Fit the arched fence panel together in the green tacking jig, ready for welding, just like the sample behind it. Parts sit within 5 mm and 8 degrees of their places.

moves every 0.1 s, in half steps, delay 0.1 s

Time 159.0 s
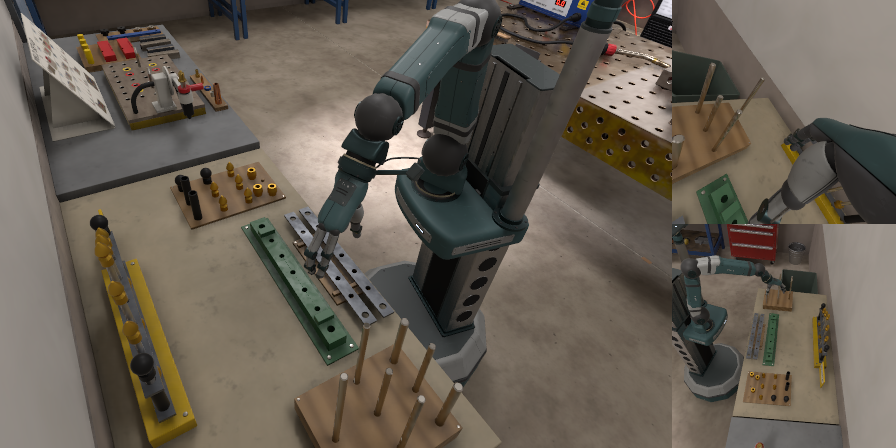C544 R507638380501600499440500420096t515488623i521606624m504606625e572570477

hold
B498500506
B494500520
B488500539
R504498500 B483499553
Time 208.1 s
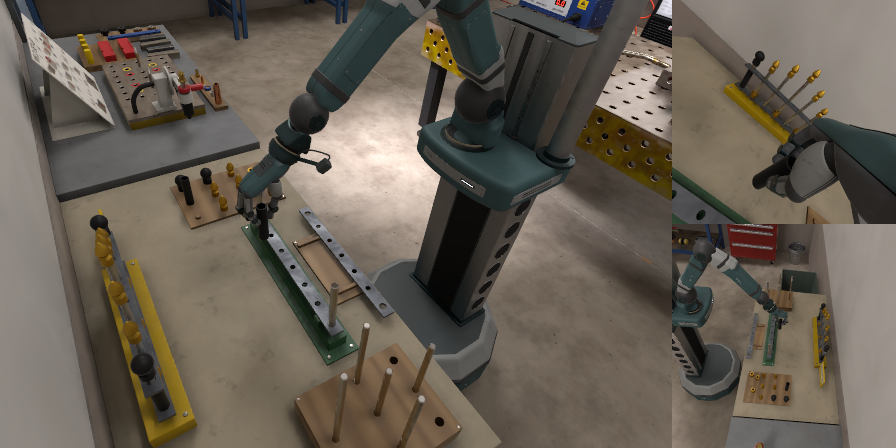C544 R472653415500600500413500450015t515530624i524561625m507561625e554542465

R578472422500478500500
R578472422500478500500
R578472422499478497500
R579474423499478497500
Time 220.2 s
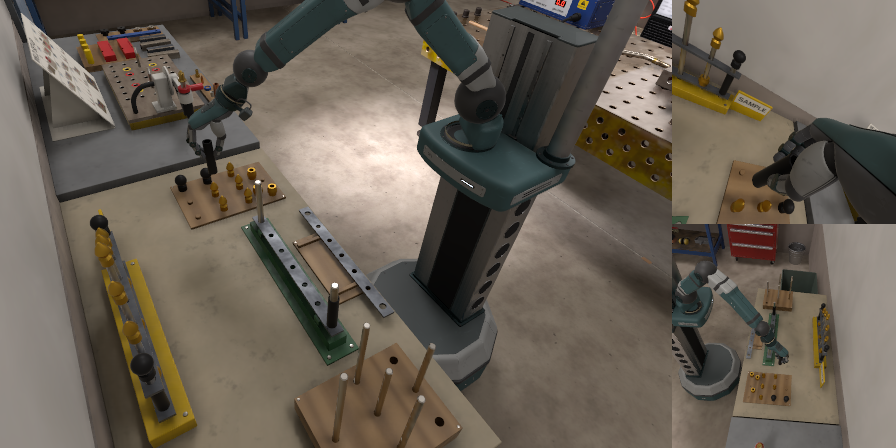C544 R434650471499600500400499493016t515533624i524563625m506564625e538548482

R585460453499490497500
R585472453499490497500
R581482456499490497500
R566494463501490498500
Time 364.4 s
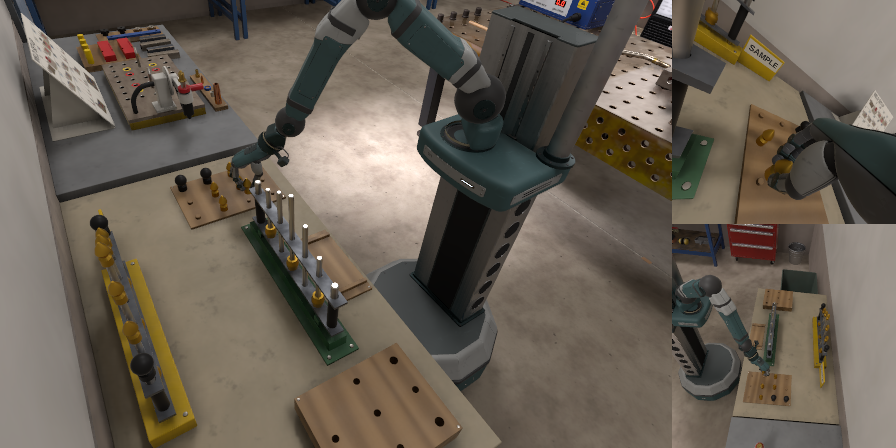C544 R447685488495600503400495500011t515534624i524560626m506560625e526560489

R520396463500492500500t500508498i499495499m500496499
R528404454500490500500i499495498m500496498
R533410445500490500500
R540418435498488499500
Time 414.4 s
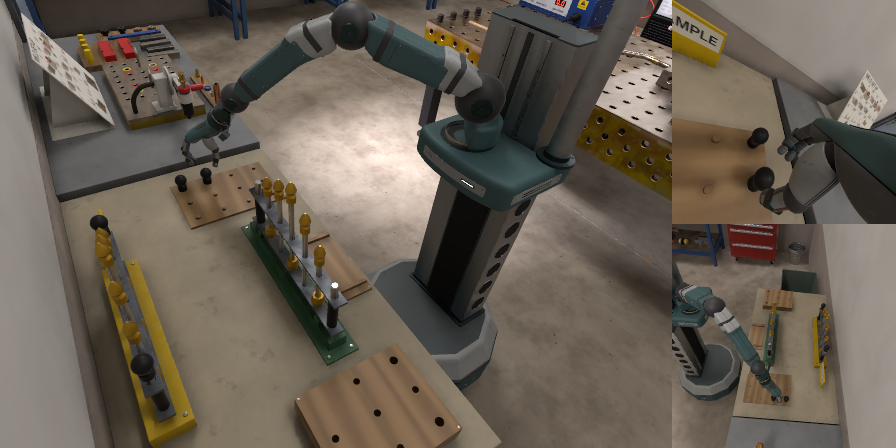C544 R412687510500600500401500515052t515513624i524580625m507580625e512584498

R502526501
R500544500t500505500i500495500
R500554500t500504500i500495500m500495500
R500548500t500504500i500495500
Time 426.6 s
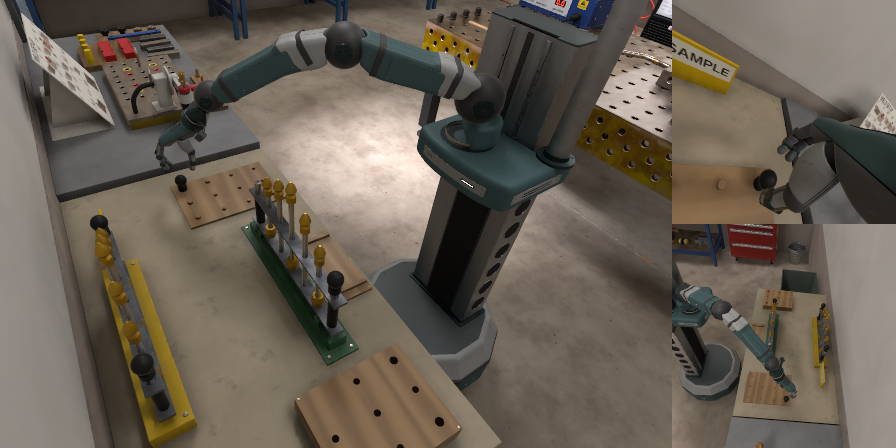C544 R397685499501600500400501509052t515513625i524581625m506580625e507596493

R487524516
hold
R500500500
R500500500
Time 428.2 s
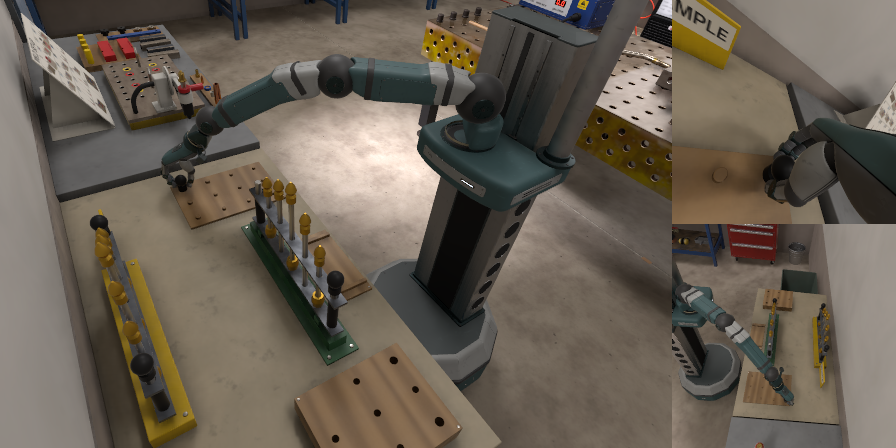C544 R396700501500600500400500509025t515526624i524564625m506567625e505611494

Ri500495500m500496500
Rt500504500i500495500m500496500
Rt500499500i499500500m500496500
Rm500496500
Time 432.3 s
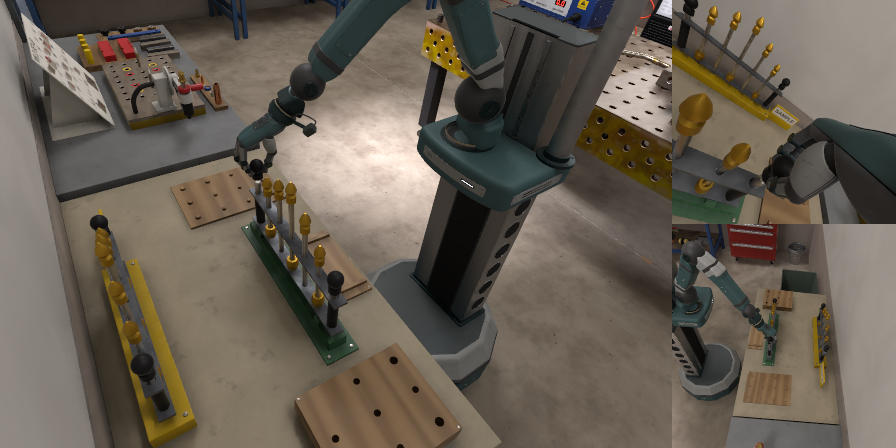C544 R460653457495600502403496477016t515529624i524560626m506561625e551541479

R500512500
R500512500
R500512500
R502514501
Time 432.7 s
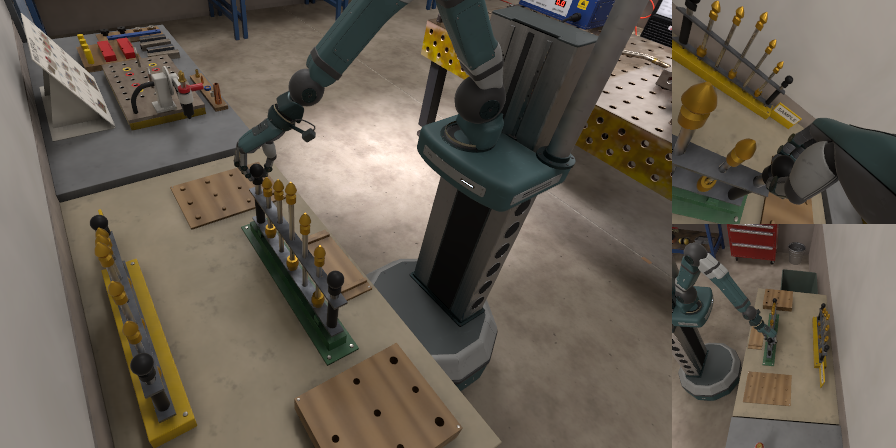C544 R460657457496600502403497476016t515529624i524560626m506561625e549542478

R500514500
R500512500
hold
hold
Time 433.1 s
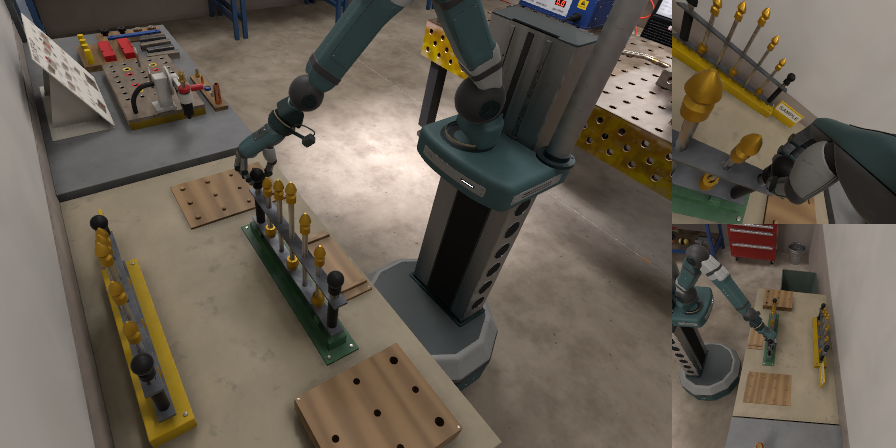C544 R460659457496600502403497476016t515529624i524560626m506561625e548543478

hold
R500500500t501504499i499497499m500499499
Rt500501500i500499500m500499500
Rt500498500i500502500m500502500
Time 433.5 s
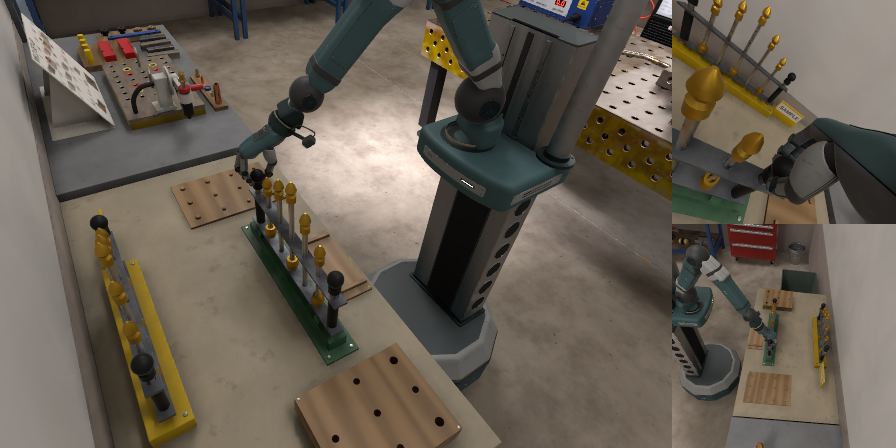C544 R460659457496600502403497476017t515529624i523561626m506561625e548543478

Rt500496500i500504500m500505500
Rt500489500i500512499m500512500
Rt500482500i500520499m500519500
Rt500488500i500516500m500515501
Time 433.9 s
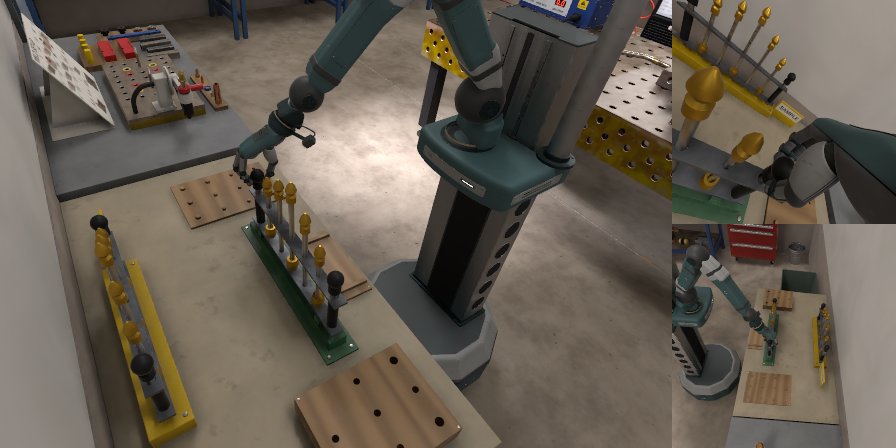C544 R460659457496600502403496476045t515515624i524576625m506576625e548543478

Rt500494500i500509500m501508500
hold
Rt500501500
R502490501i500499500
R504472502
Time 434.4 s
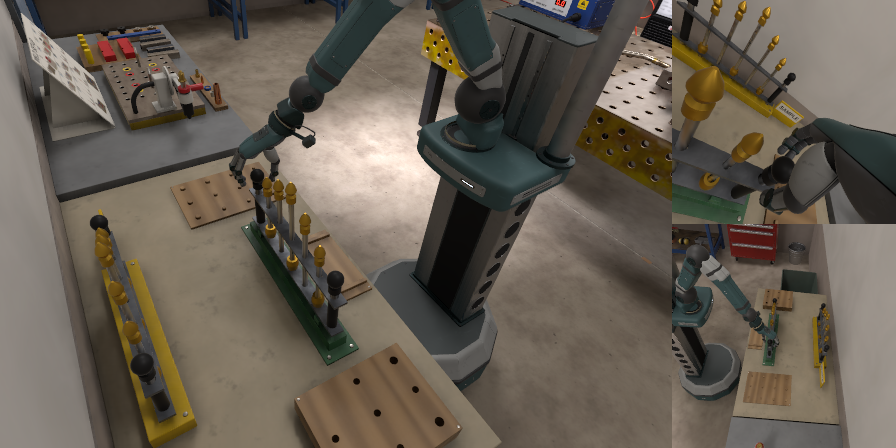C544 R460658457496600502403496476052t515513624i524581625m507580625e548542478

R507448504500502500500
R513426509499504497500
R525418516499504497500
R538422523499506497500
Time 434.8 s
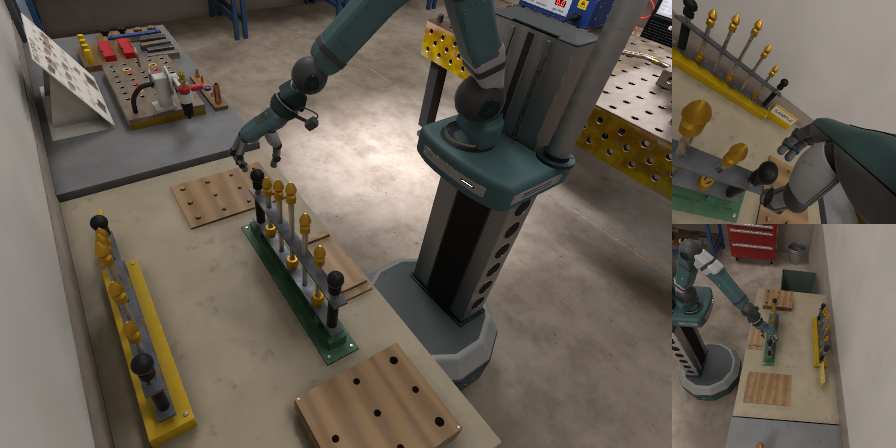C544 R463645459497600502402497478052t515513624i524580625m507580625e559537480

R551434533497508496500
R561450538497510496500
R568470542499510497500
R569492545499510497500
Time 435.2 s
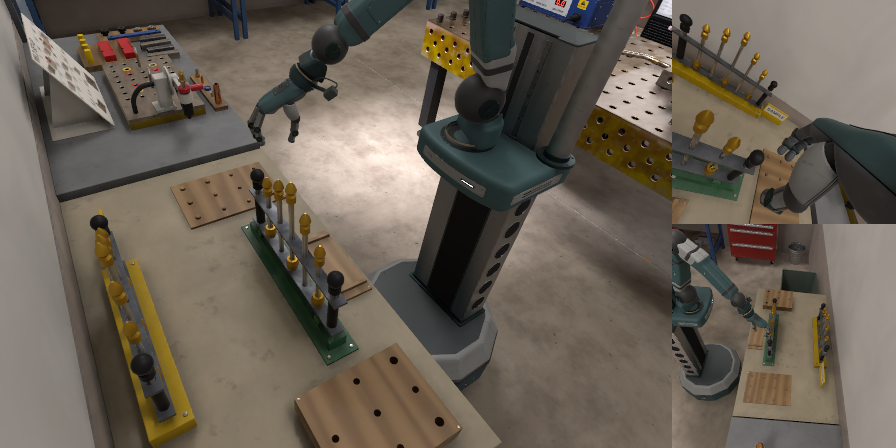C544 R476634466498600500401498485052t515513624i524580625m507580625e577532484

R560510540499510497500
R544520529500508496500
R526518519
R510508510501502498500
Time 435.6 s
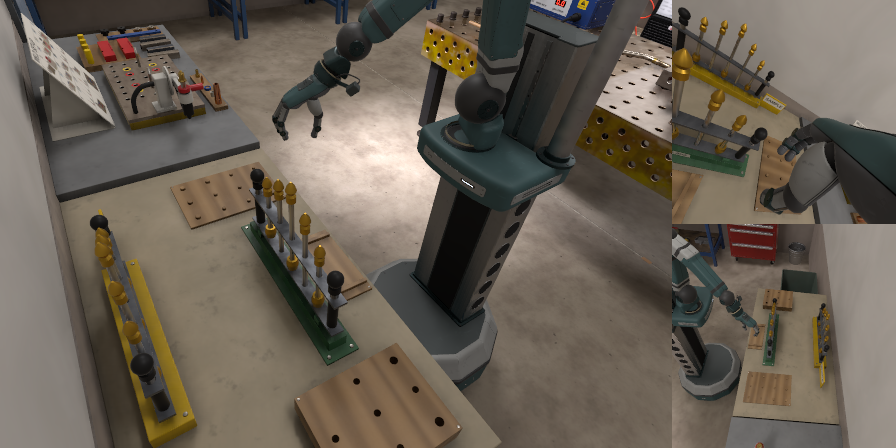C544 R486636472500600500401500490052t515513624i524580625m507580625e584531486

hold
hold
hold
hold
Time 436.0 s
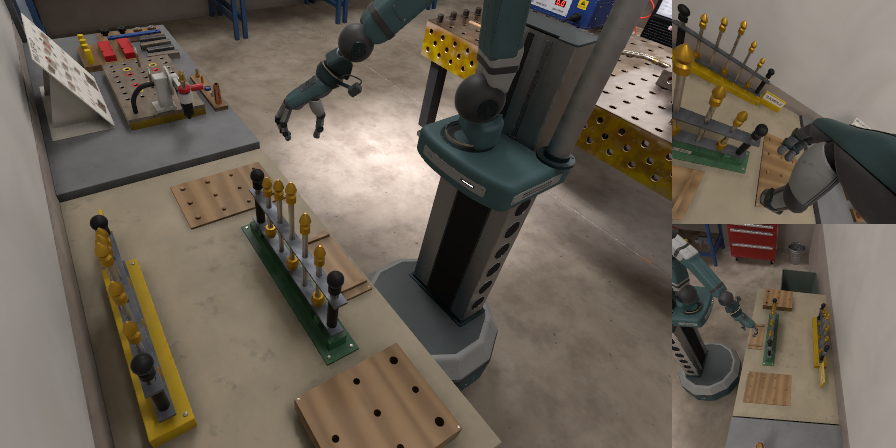C544 R486637472500600500400500490052t515513624i524580625m507580625e584531486

hold
hold
hold
hold
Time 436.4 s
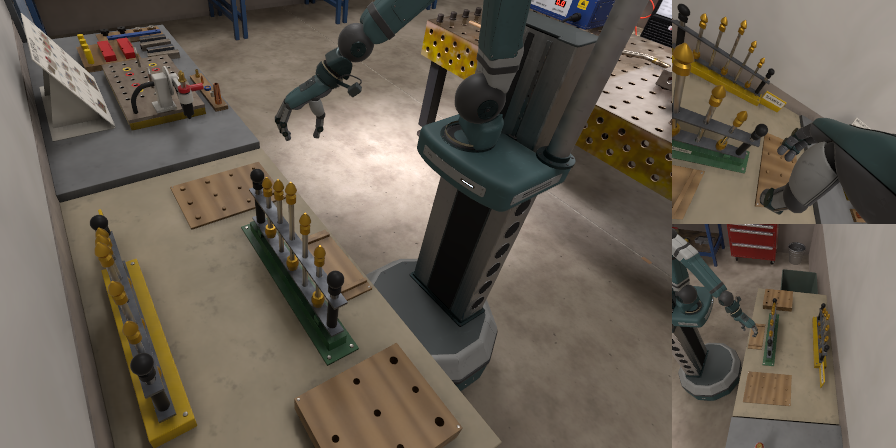C544 R486637472500600500400500490052t515513624i524580625m507580625e584531486

hold
hold
hold
hold
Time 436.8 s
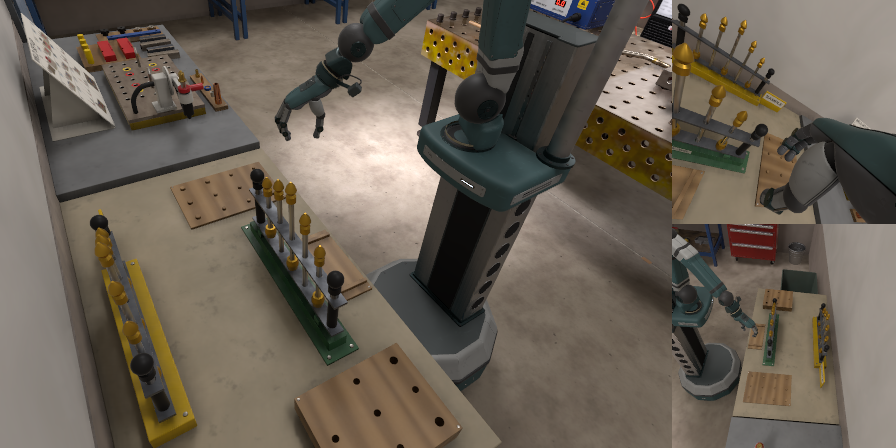C544 R486637472500600500400500490052t515513624i524580625m507580625e584531486

done
